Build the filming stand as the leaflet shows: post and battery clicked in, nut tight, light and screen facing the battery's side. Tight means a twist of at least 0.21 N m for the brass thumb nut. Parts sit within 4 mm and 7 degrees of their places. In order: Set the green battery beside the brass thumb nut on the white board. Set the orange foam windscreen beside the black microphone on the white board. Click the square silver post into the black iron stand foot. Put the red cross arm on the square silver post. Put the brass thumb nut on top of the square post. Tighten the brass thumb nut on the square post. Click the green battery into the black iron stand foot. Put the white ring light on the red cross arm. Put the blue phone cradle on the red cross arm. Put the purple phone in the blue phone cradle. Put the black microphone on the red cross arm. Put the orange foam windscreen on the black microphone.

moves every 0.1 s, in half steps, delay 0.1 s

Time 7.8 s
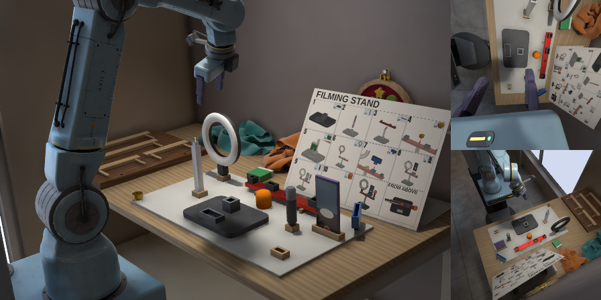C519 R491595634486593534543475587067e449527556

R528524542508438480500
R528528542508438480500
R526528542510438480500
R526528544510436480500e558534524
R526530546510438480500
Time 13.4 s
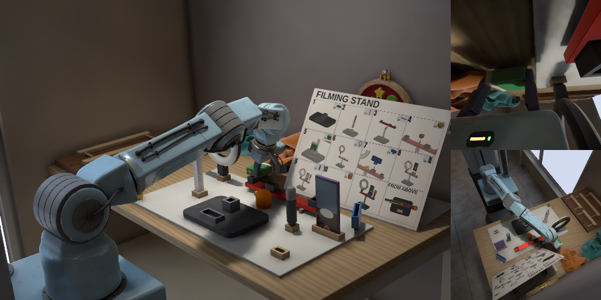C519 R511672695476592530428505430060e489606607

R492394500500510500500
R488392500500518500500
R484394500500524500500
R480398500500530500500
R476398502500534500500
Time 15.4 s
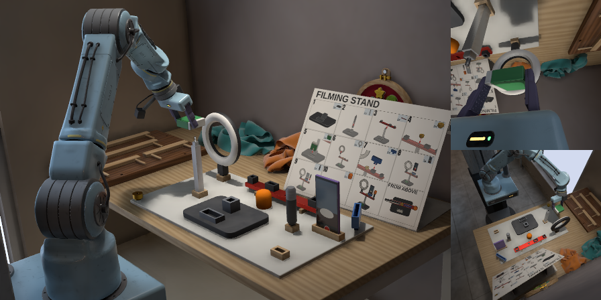C519 R457637691533593519441504581060e429554610

R448590482500544500500
R454590482500542500500
R456596482500540500500
R464592484500532500500
R470584484500524500500
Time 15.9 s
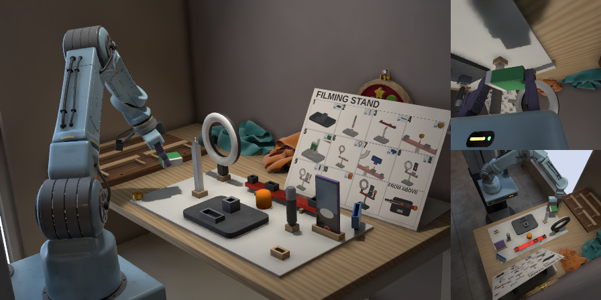C519 R443662687537593505476504597060e416567620

R482564488500514500500
R490540494
R498518498
hold
hold
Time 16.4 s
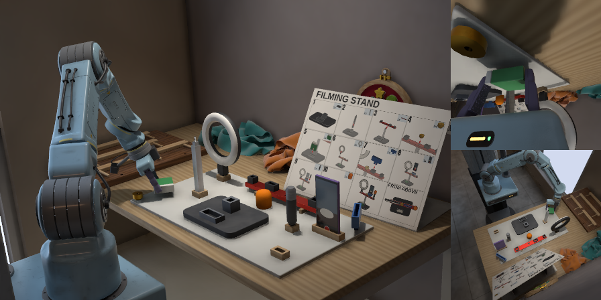C519 R440675684538593502485504599060e413572623

hold
hold
R500508498
R500516496
R500520496
R500514498
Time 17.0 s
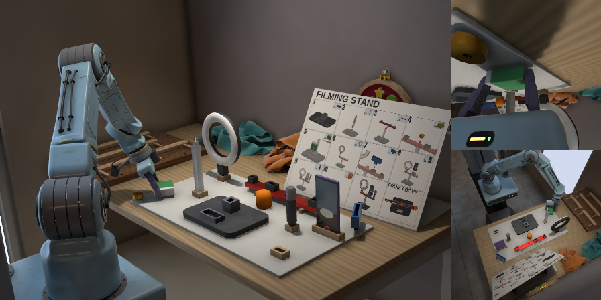C519 R440678684538593502484504599060e413574624

R500508500
hold
hold
R500502502500500500514
hold
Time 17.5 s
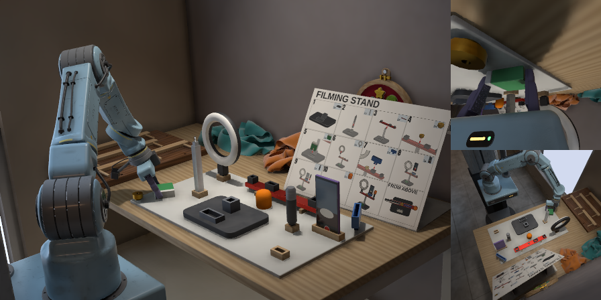C519 R440679684538593501484505599060e413575624

R500500504
R500496504
R496488502
R494476500502502500500
R492464496506508500500
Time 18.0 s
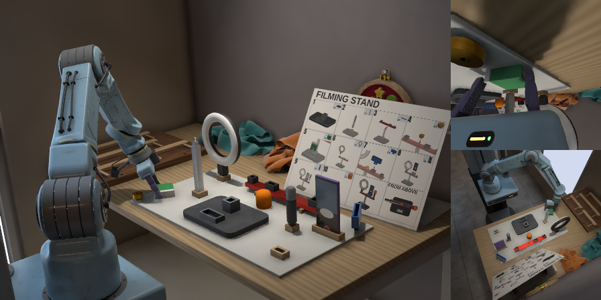C519 R439676684538592502485504599072e413573624

R496458488510516502500
R506466472516526502500
R520474458524536502500
R534478442530544504500
R548478430532550506500
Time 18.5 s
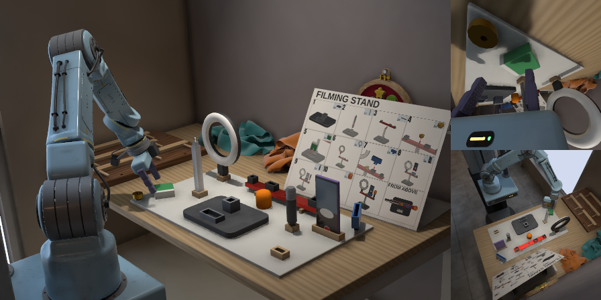C519 R443668676537592509513486598072e410562616

R556478424534554508500
R562480424534556510500
R568482428534554510500
R572484434534554510500
R576486436534554512500
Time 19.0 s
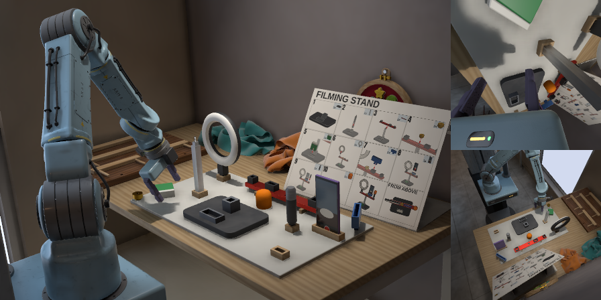C519 R460662656537591520560461570072e413550606

R580488442534552514500
R584488448534552516500
R584488454534552518500
R584492462532550518500
R586494466532550518500
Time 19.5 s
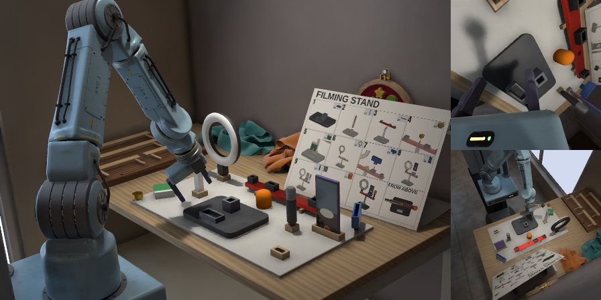C519 R482659643535588530589458519072e434544598

R584496472532548520500e600494460
R580496480530544520500
R580502488530544520500
R580506492532544522500
R576510498530544522500
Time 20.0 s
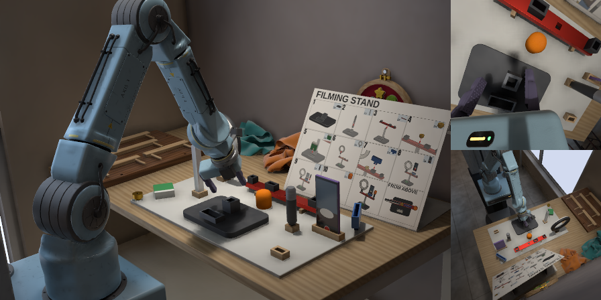C519 R504659638534585540592478468072e460545587

R568518504530542522500
R550522510524534520500e580532466
R530520508516522514500
R514514506510512508500
hold
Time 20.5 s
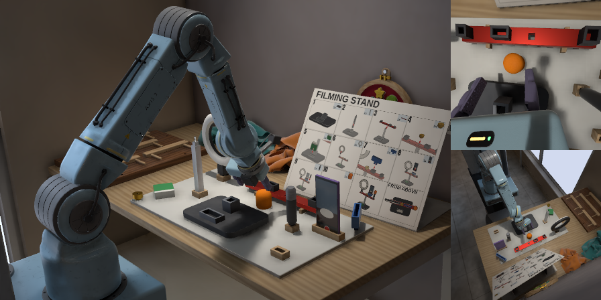C519 R516664639534582547581500441072e477552580

hold
R500500500500500500500
hold
hold
R502508504500500500484
R504518508
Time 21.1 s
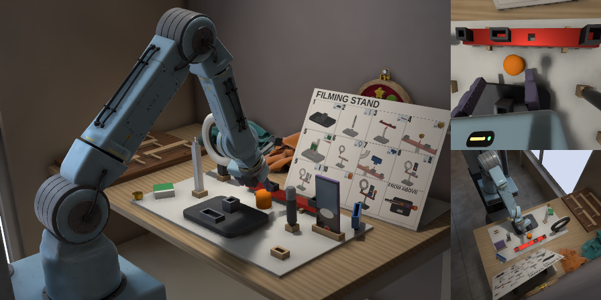C519 R516665640534582547581501441072e478552580

R506530514502500500500e526528506
R508538518e536536506
R510540516e532538510
R508538516e528536510
R504530512
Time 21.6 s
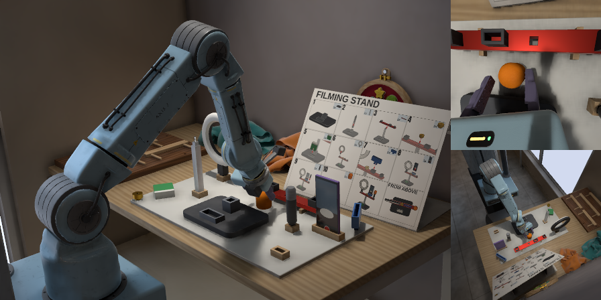C519 R518673644534581547581501441056e484559582

R502518510
R498508506
hold
hold
hold
R500500500500500500460
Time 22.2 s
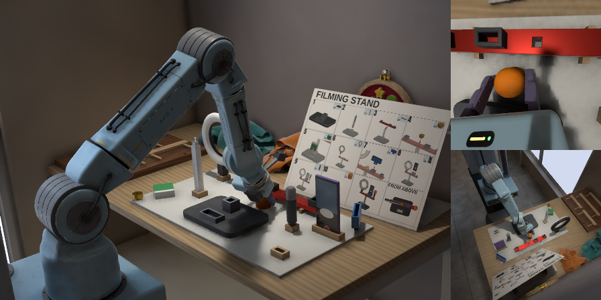C519 R519677645534581548581501441056e486564584

R500500500500500500460
R500500500500500500460
R500500500500500500460
R500500500500500500490
R500500500500500500490
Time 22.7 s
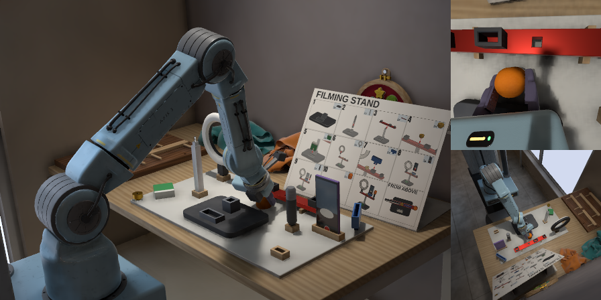C519 R519677645534581548581501441040e486564584

R500500500500500500490
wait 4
R500490500
R500476494e498484482
R498462474500504500500e496468466
R496456450500510500500e486456458
R494462426500514500500e490456444
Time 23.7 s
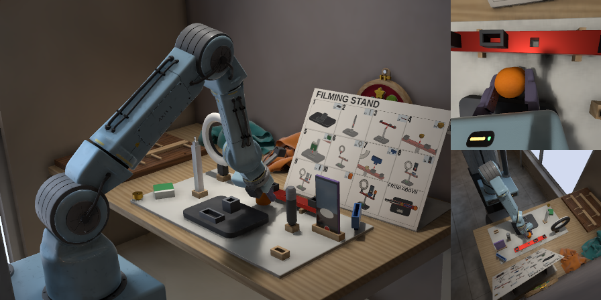C519 R518671641535581547579501439040e485557578

R492472410500516500500e498462434
R494484398500520500500
R494496398500522502500e510480436
R502510400500524502500e520494438
R514516402498528500500e526504444
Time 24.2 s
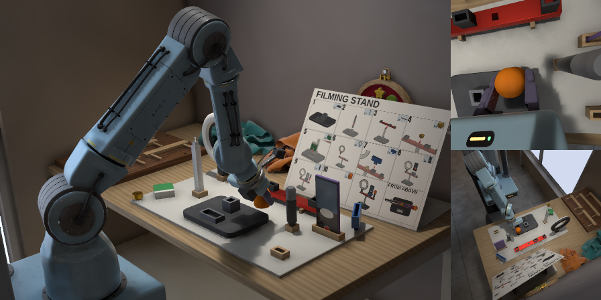C519 R517666616542581540567502426040e487550560

R528520406498530500500e532512442
R544520410498530500500e530516444
R552516418500526500500e522514454
R546510436500520500500e514508464
R532512456500514500500
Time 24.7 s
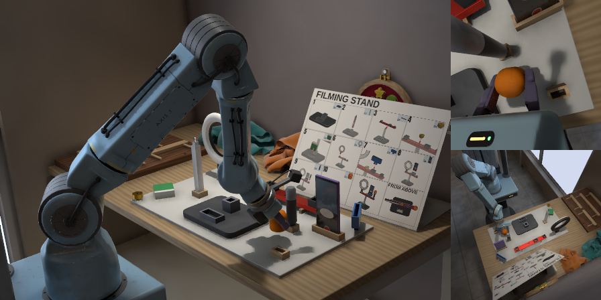C519 R527670592551582528546501411040e493553546

R518518476
R508512492
hold
hold
hold
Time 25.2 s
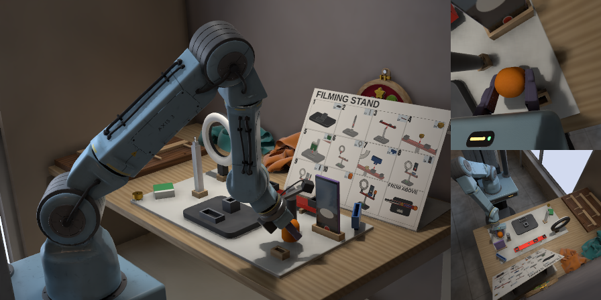C519 R530673588552582526543501410040e495555544

hold
R500510500
R500520500e520522490
R500522500e524526486
R500516500e518520488
Re510512492
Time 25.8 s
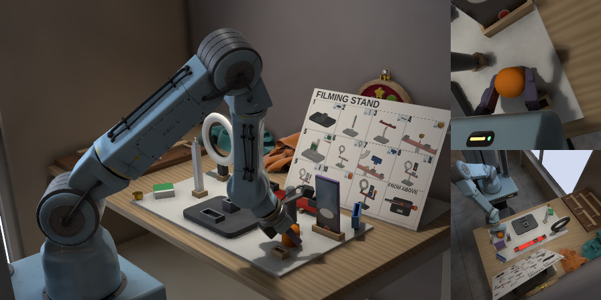C519 R530676588552582526543501410040e499559543

hold
hold
R500502498500500500514
R502502498500500500512
R502502498
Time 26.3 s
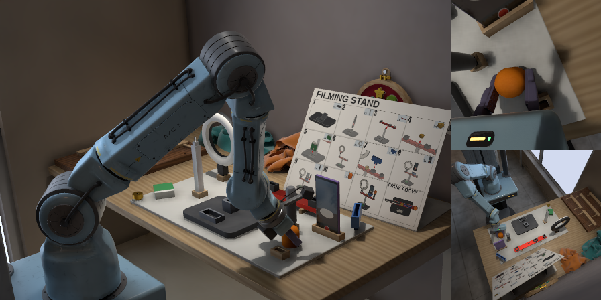C519 R530677588552582526543501409043e500560541

R500498498
R496490496
R494482494
R492476494
R490472494
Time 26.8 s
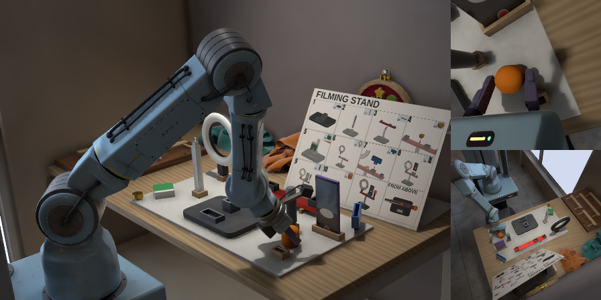C519 R529673586552582526543501410052e497557540

R486472498
R484472504
R484476512498498500500
R482480518498494502500
R478480526494488504500
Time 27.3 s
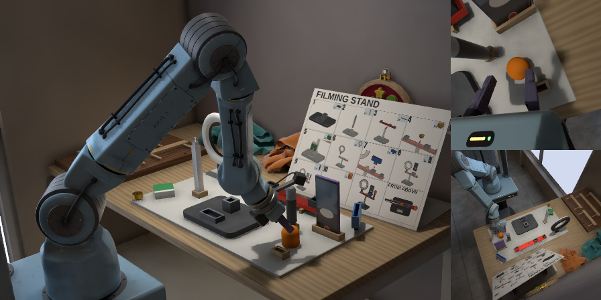C519 R525667588551582526545501410052e491550542

R470478536492480506500
R460476556488468508500
R452474570484456510500
R444472584484448512500
R442474586486444512500
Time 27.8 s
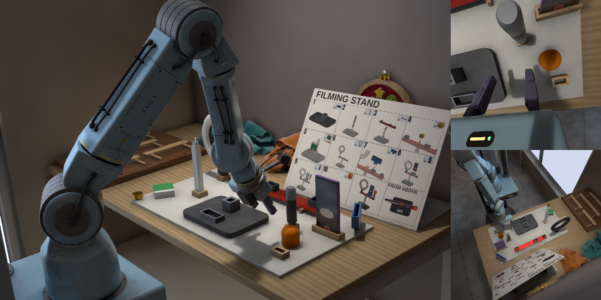C519 R513660604535589530572496431052e478542556

R446476588490442512500
R444476592492440512500
R444476594496438510500
R444476594498436510500
R448476592502436510500
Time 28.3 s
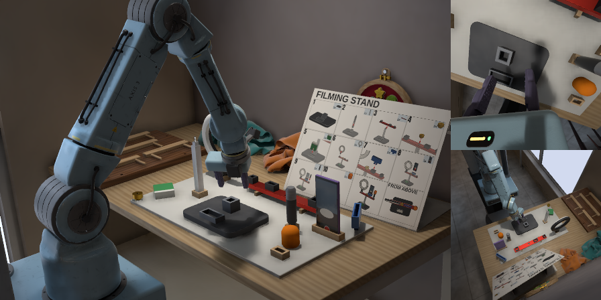C519 R498653629506593536598501481052e465540572

R448472592508436508500
R448470592512436508500
R450468592514438508500
R452464592518440506500
R452460588522442506500
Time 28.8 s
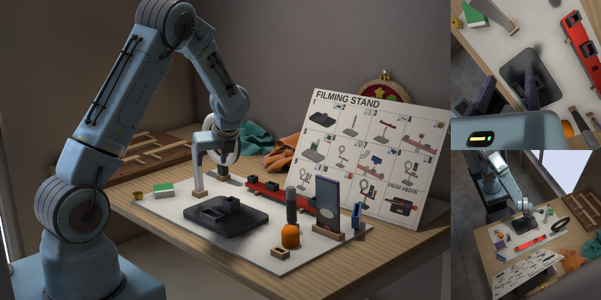C519 R484645654477588541592505540052e470545578

R454460582522450506500
R460466572518462504500
R470480552512480502500
R482494532
R492500514
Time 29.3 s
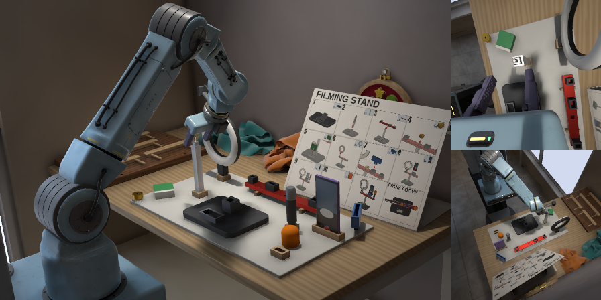C519 R475638670462581544576501565052e473551583

R498502504
hold
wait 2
R498506502500500500479
R496516506
R492530510
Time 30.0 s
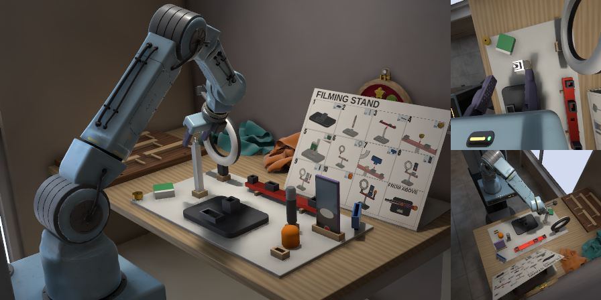C519 R475638671462581544576501564050e473551584

R488540510
R486542510
R486538510
R490526508
R492518504
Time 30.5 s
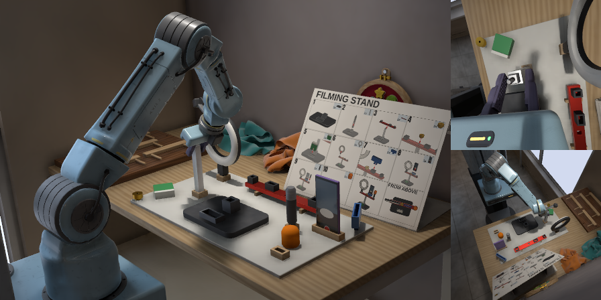C519 R471649674462581544576501564031e475557589

R494508502
R498504500
hold
hold
R500500500498500500468
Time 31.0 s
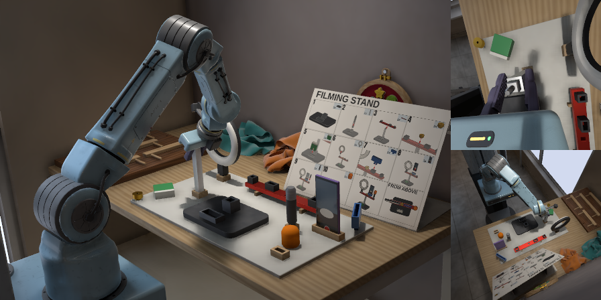C519 R470651674462581544576501564031e476558590

hold
R500500500500500500500
hold
R500500500
hold
